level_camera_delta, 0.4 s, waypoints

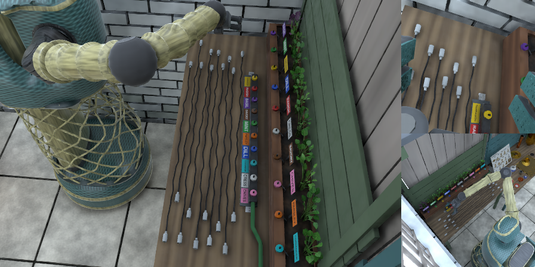R 93 976 1201, 22 73 64, 97 -13 -19, 112. Base. Camera 1246, 0 82 57, 100 0 0

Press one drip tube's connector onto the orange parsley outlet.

R475515493496497516501 B500500500
